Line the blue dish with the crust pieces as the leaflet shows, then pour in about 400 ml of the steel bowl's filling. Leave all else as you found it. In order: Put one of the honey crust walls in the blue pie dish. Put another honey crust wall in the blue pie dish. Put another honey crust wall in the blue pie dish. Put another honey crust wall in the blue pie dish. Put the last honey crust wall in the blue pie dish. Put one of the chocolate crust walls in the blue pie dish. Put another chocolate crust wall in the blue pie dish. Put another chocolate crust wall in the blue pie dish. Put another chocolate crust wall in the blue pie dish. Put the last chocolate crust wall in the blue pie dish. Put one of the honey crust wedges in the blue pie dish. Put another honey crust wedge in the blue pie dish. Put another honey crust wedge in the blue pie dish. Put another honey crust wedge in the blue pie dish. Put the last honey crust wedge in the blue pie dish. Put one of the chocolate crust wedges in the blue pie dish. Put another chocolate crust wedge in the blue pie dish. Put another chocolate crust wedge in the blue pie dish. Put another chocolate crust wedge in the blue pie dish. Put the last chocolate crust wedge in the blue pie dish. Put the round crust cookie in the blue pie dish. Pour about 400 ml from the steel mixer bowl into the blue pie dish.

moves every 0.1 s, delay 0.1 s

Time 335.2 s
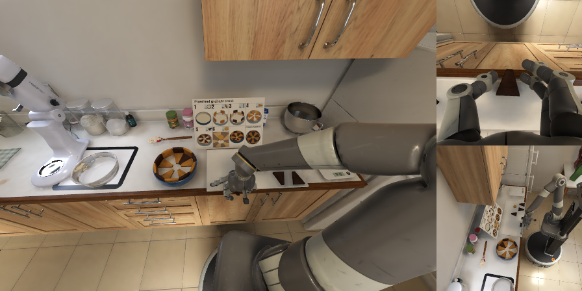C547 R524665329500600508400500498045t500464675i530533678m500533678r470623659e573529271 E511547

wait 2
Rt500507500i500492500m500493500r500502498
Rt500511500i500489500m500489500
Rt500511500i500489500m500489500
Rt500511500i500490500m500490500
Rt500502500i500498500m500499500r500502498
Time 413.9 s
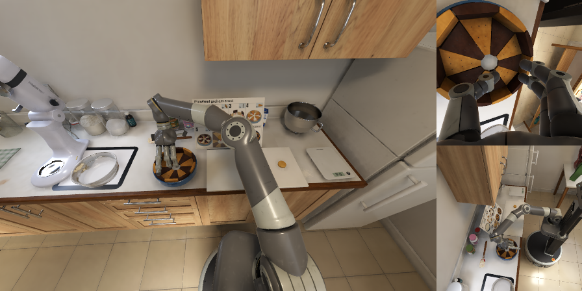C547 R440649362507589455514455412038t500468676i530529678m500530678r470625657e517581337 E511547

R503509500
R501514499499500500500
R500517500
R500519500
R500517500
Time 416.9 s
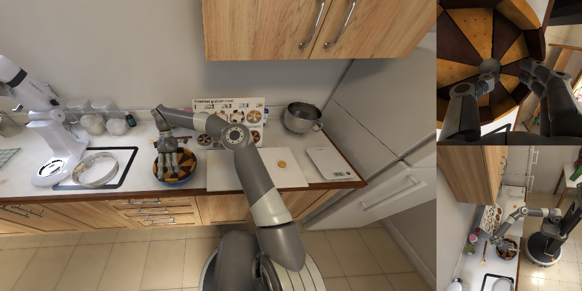C547 R439661360508588452514452414038t500468676i530529678m500530678r470625657e517591341 E511547

R507491502
R505487499
R503491498
hold
R500500501
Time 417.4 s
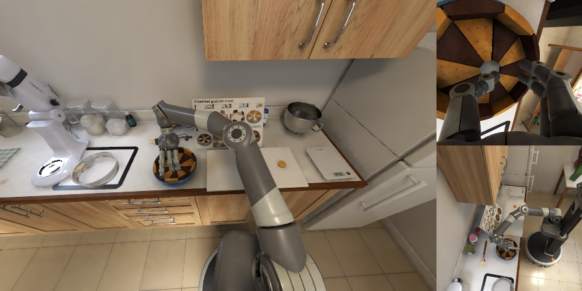C547 R441657361507588453514452413038t500468676i530529678m500530678r470625657e519588341 E511547

hold
R500498500t500496500i500504500m500504500
R500487499t500490500i500511500m500510500e500497499
R503475500501501500500i500510500
R516468501502510500500
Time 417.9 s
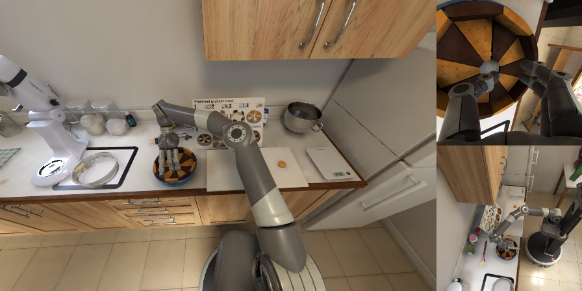C547 R441655361507588452514452413045t500465676i530533678m500533678r470625657e519588340 E511547

R531468501503521500500
R543480503503527500500e569471496
R545492502503530500500e569465485
R545498500503532499500e563458473
R549499500504534499500e554452462
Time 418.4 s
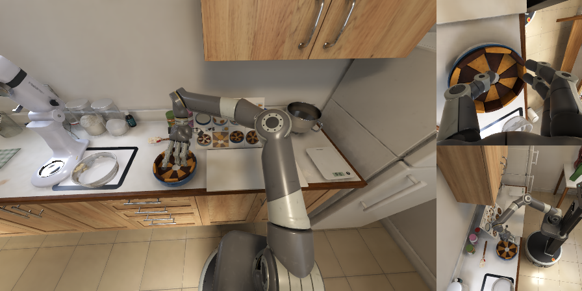C547 R457643362490591459479458412057t500459676i530539678m500539678r470625657e546572337 E511547

R552500502504535499500e550456456
R553500502503536498500
R555500502503538497500
R557499501503539496500
R558499501502540495500
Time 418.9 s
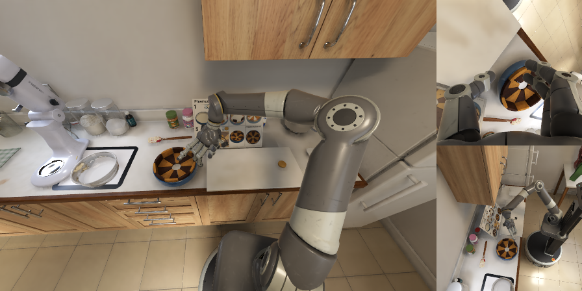C547 R486643364472594480425466444057t500458676i530539678m500539678r470625657e573549312 E511547

R558500502501541494500
R558500502500541494500
R558499502500541494500
R558500502499541494500
R557500502498541494500
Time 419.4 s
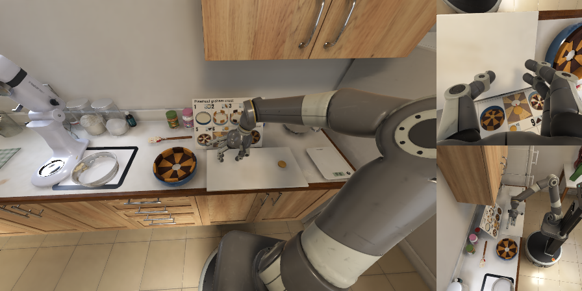C547 R518642366476597504404475516057t500458676i530540678m500539678r470625657e573532283 E511547

R557500503497541495500
R558499504496541495500
R558500504496541495500
R557500504495541496500
R557499504494541497500
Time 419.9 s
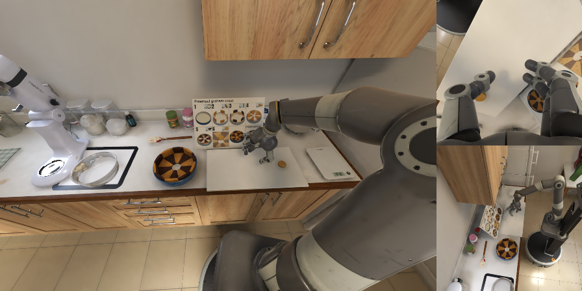C547 R551642367492599512445486582057t500458676i530540678m500539678r470625657e563527273 E511547

R558500505494541498500e516506511
R559501505494541499500e520508513
R556506504495539499500e522510516
R550513504495536500500
R533520503496524500500
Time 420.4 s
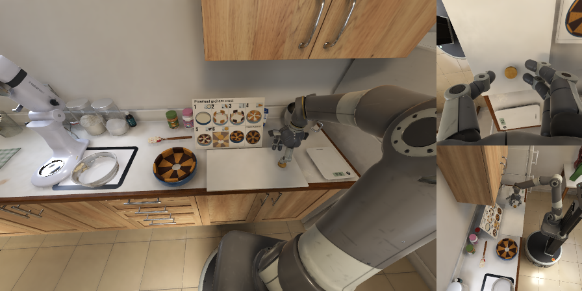C547 R583643369500600503521497598057t500458676i530540678m500539678r470625657e572531279 E511547

R513526502499509499500
R502522500500501499500
R499512500
R499505500
hold
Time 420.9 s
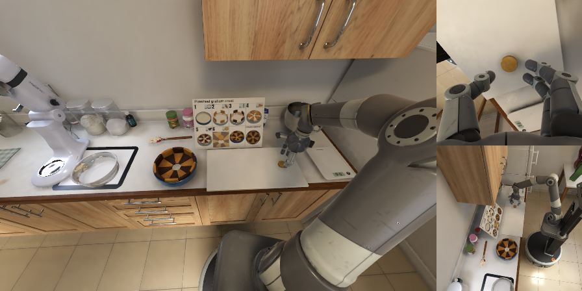C547 R593654370500600500542500591058t500458676i530540678m500539678r470625657e579535286 E511547

hold
hold
R500505500
R499510500
R499515500
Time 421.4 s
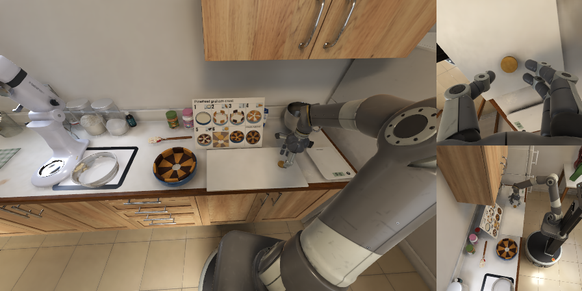C547 R592655370500600500542500591058t500458676i530540678m500539678r470625657e579536286 E511547

R500517499
R500514500
R500509500
R500506500
hold
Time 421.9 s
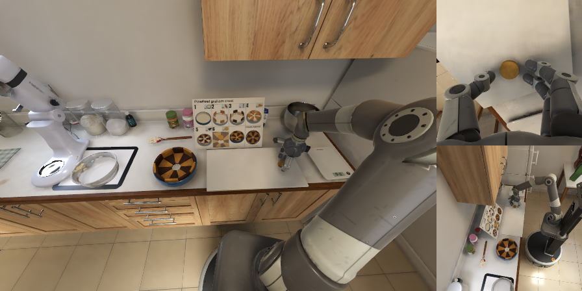C547 R592662370500600500542500591058t500458676i530540678m500539678r470625657e581538289 E511547

R500501500
hold
hold
Rt500509500i500491500m500491500
Rt500512500i500488500m500488500
Rt500513500i500488500m500488500
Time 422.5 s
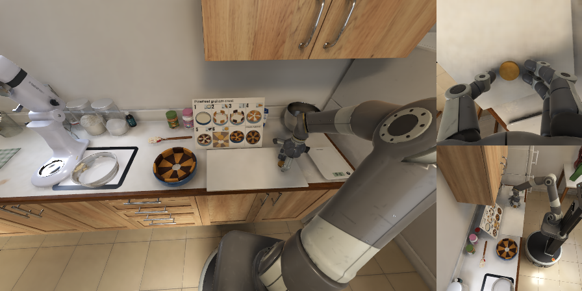C547 R592663370500600500542500591050t500462676i530536678m500535678r470625657e582538289 E511547

Rt500503499i500498499m500498499
Rt500504499i500497499m500497499r500495505
Rt500503499i500497499m500497499r500493506
R501500501500505500500i500497500r500493506
R502500505500512500500r500495504
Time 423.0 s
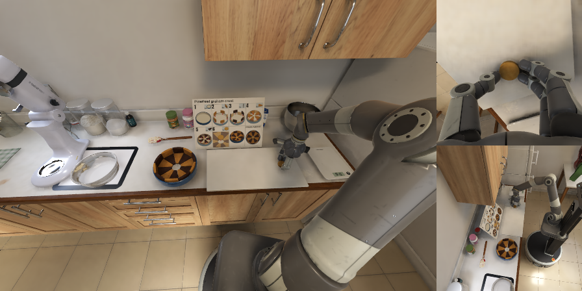C547 R592663370500600500543500590034t500470676i530527677m500528678r470620661e582538289 E511547

R503500509500521500500r500495504
R505500513500530500500
R506500516500536500500e499506512
R506500518501538500500e499507513
R506500518501538500500t500502500e496506514
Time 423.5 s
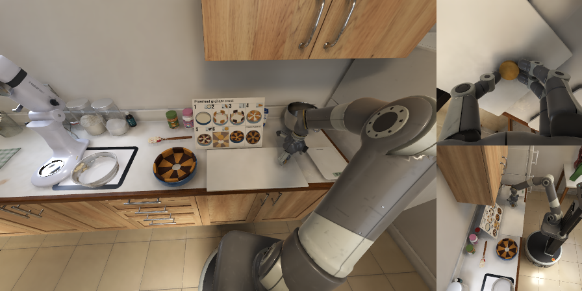C547 R595663377500600500583500556033t500471675i530526677m500527678r470614666e581540294 E511547

R504500518500538500500e495506515
R504501518500538499500m500498500e495507516
R505501519500539499500i500499500e495508516
R505500520500539500500
R505501521501538500500t500502500m500497500
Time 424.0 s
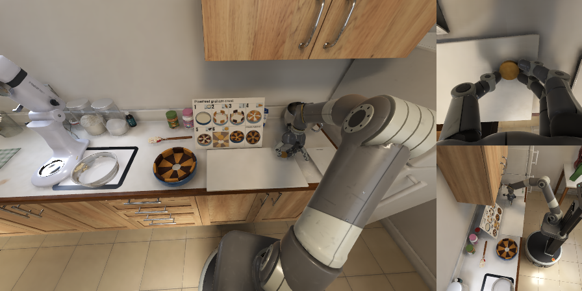C547 R598663387500600500599500484032t500471676i530525677m500527678r470614666e578544303 E511547

R508500522501536499500
R513500523500533499500
R516500521500524500500t500503499i500499500
R516500516501510500500m500497499
R514500509
